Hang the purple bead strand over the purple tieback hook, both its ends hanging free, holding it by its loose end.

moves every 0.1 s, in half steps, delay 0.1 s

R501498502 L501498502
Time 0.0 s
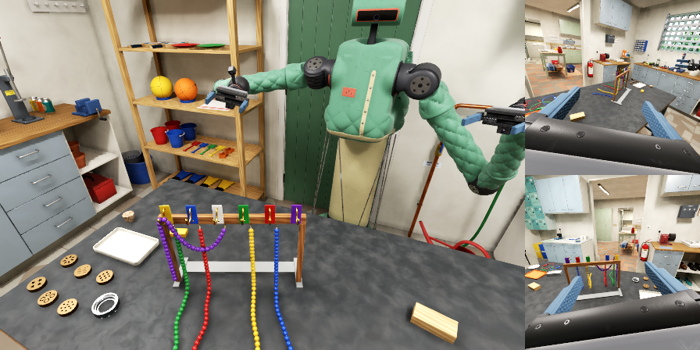C530 R463560475483507402404478515110e439582647 L651563424410507457458512590110e747660506

R503496501e497496495
Re495484496
R504496503e495474498 L504498503
Re496476500
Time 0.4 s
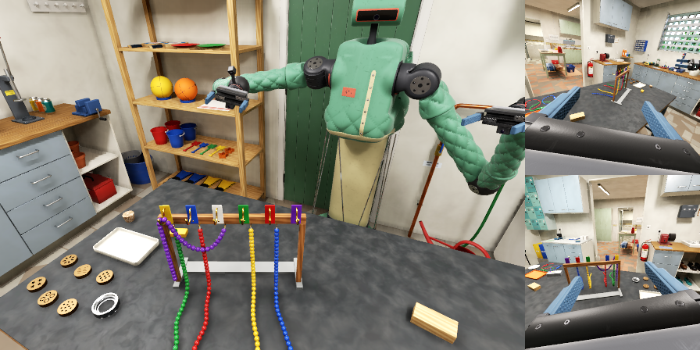C530 R463560475483507402404478515110e439580647 L651563424410507457458512590110e747660506

Re496476497
Re495474496
R501498502e495476496
Re496480497
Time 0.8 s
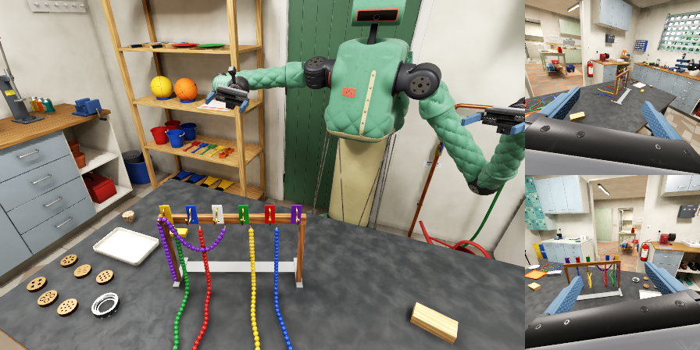C530 R463560475483507402404478515110e438574649 L651563424410507457458512590110e747660506

Re497478495
Re497478495
Re497480495
Re497480495
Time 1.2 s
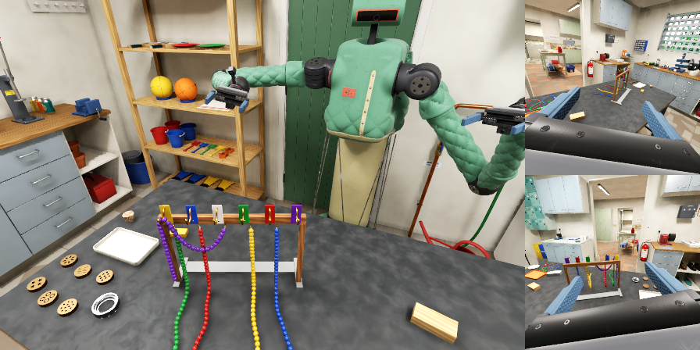C530 R463560475483507402404478515110e438569649 L651563424410507457458512590110e747660506

Re497482495
Re496482497
Re496482497
Re496480497
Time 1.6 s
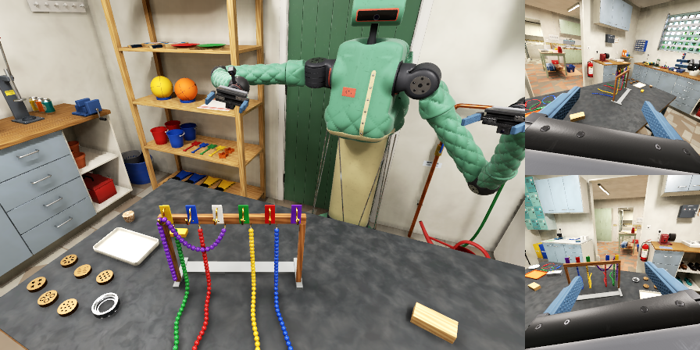C530 R463560475483507402404478515110e437564650 L651563424410507457458512590110e747660506

Re497480495
Re497482495
Re496480493
hold
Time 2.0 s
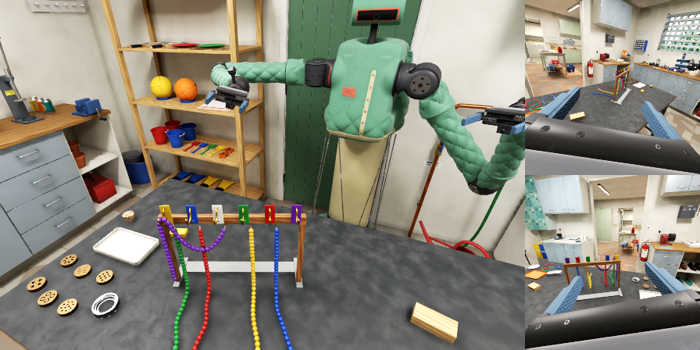C530 R463560475483507402404478515110e437560650 L651563424410507457458512590110e747660506

Re499482494 Le499500494
Re499476494
Re498478496
Re499480489
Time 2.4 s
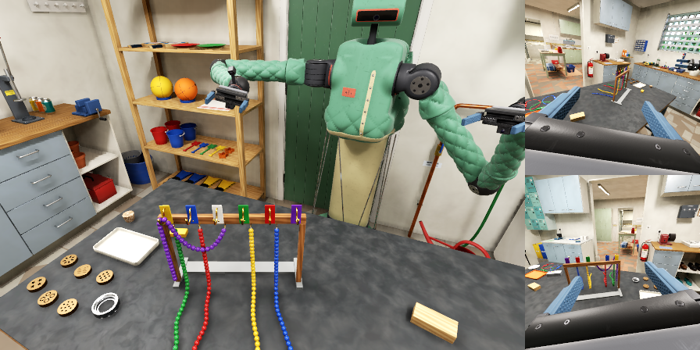C530 R463560475483507402404478515110e437555650 L651563424410507457458512590110e747660506

Re499480489
Re499478494
hold
Re499478494
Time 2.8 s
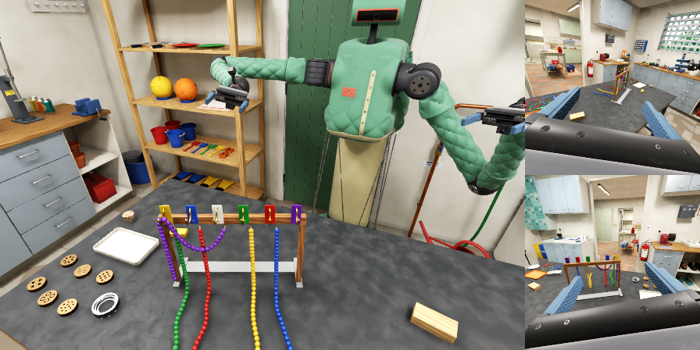C530 R463560475483507402404478515110e438551650 L651563424410507457458512590110e746660506

L503496501
Re499478489
Re499476489
R502496504500500500460e501472488
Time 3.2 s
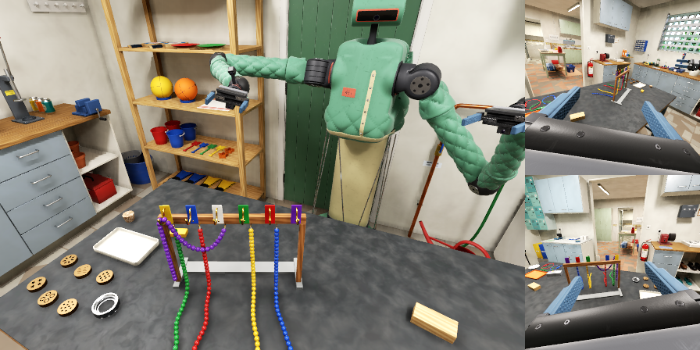C530 R463559475483507402404478515110e438547650 L651563424410507457458512590110e747660506

R499508494502500499460e498478483
R495518478504500498460
R491534460505500497460
R485544449507498496460
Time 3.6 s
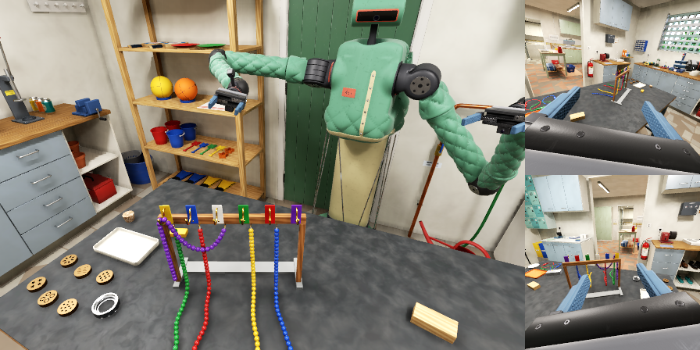C530 R462563472483509402403478515072e437543647 L651563424410507457458512590110e747661505

R482556439511498494472
R479560434512498494500
R480562431511498494500
R479566430511500494500
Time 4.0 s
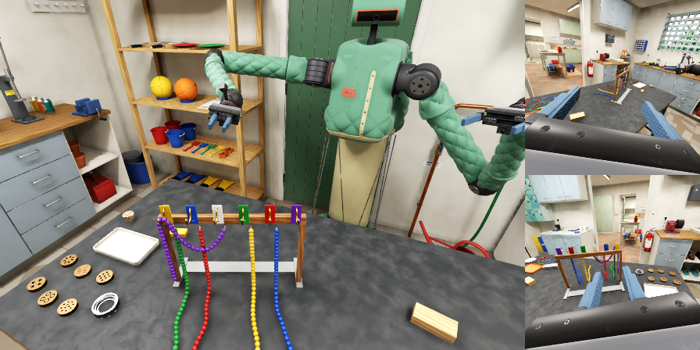C530 R458576457485517403402482511036e435542633 L651563424410507457458512590110e747660505

R479566430513500495500
R477564429513498495500
R478564431511498494500
R480566431512498494500
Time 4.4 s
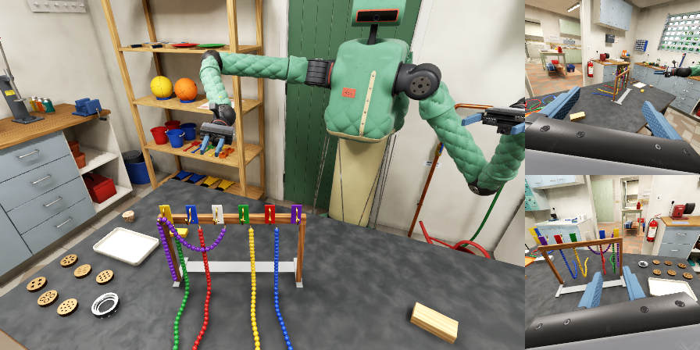C530 R452591441487526404402484509036e434541615 L651563424410507457458512590110e747660506

R479566430512498494500
R478562431511500494500
R478564431511500494500
R479566432512498494500
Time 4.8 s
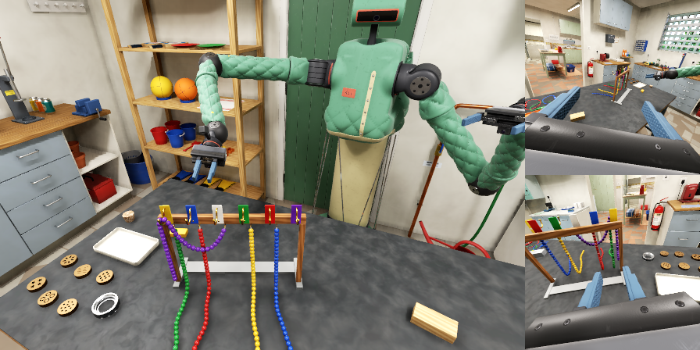C530 R448606425490535407401489506036e435542596 L651563424410507457458512590110e747661506

R478566431512498494500
R478562431511500494500
R478564431511500494500
R478566431513498495500
